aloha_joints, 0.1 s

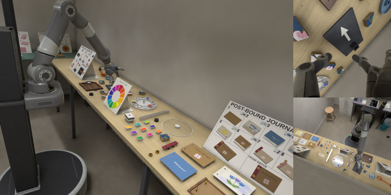R joints -17 19 5 120 -6 10 -24, 615 222 107, 48 21 -85, 57 66 49, 62, tips 0 -44 176, 30 125 157, 0 42 178, -30 125 157. Torso joints 657. Base. Camera 49 -1183 625, 49 77 -40, 86 -49 12
[-0.303, 0.340, 0.079, 2.093, -0.102, 0.182, -0.417, 0.41, 0.000, -0.044, 0.176, 0.030, 0.125, 0.157, 0.000, 0.042, 0.178, -0.030, 0.125, 0.157, 0.657, 0.000, 0.000, 0.000]

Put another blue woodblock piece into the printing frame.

[-0.299, 0.405, 0.008, 1.919, -0.093, 0.472, -0.495, 0.41, 0.000, -0.044, 0.176, 0.030, 0.124, 0.157, 0.000, 0.042, 0.178, -0.030, 0.124, 0.158, 0.657, 0.000, 0.000, 0.000]
